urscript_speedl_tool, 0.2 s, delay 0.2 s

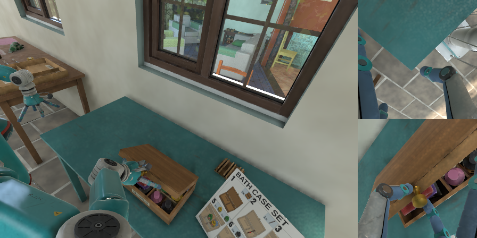R -88 614 421, 40 74 55, -44 68 -59, 23, tips 0 -18 123, 96 0 108, 0 18 123, -96 0 108. L -709 652 785, 10 99 -8, 80 -13 -58, 84, tips 0 15 123, 94 0 111, 0 -83 118, -96 0 108. Base. Camera 811, 6 61 79, 100 -10 0

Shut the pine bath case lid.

speedl(in_tool([-0.016, 0.039, 0.012, 0.09, -0.02, -0.02]), a=5) # right
rq_move(212) # right
set_thumb([0.000, 0.000, 0.000]) # right
set_index([0.000, 0.000, 0.000]) # right
set_middle([0.000, 0.000, 0.000]) # right
set_ring([0.000, 0.000, 0.000]) # right
speedl(in_tool([0.000, 0.000, 0.000, 0.00, 0.00, 0.00]), a=5) # left
rq_move(86) # left
set_thumb([0.000, 0.000, 0.000]) # left
set_index([0.000, 0.000, 0.000]) # left
set_middle([0.000, 0.000, 0.000]) # left
set_ring([0.000, 0.000, 0.000]) # left
set_base([0.000, 0.000, 0.00])
